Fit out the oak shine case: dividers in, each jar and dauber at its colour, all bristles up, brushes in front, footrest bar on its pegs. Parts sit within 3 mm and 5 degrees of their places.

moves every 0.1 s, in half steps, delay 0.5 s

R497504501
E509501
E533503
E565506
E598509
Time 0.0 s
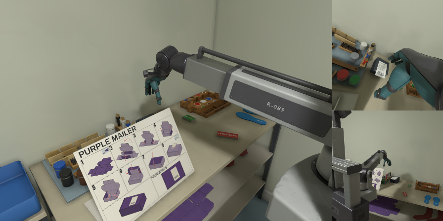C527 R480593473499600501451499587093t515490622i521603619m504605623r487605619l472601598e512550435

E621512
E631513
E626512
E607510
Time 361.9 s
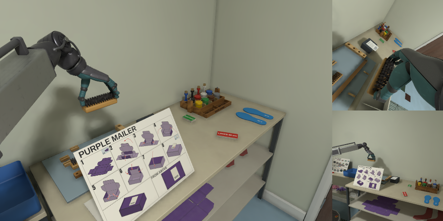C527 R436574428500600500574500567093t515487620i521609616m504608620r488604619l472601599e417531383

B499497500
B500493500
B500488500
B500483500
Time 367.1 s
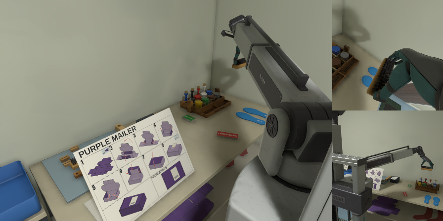C527 R601574550500600500574500567093t516487620i521608617m504608620r488604619l472601599e578530504

R456572517502500501500
R450582521
R447588524
R445592523
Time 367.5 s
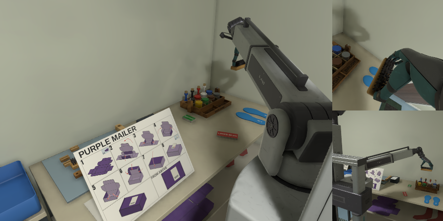C527 R599578551500600500574500567093t515487620i521608617m504608621r488604619l472601599e577532504

R445592523
R446592521501500503500
R446592521
R448592522
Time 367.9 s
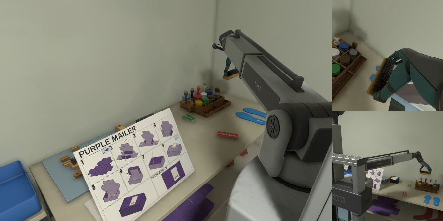C527 R588597556499600501575500567093t515487620i521608617m504608621r488604619l472601599e567550509

R450590521
R453588520
R463580515
R471568512502500501500
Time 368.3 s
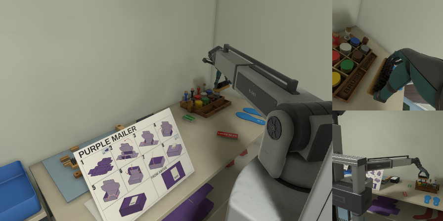C527 R578615560498600501575501567093t515487620i521608617m504608621r488604619l472601599e560563512

R480548507
R490532503
R496518500
hold
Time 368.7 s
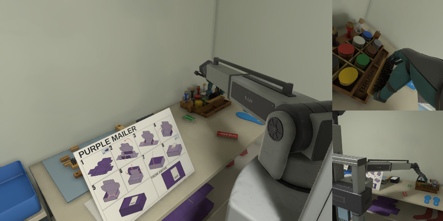C527 R568634565498600501574501567093t515487620i521608617m504608621r488604619l472601599e552580517

hold
hold
hold
hold
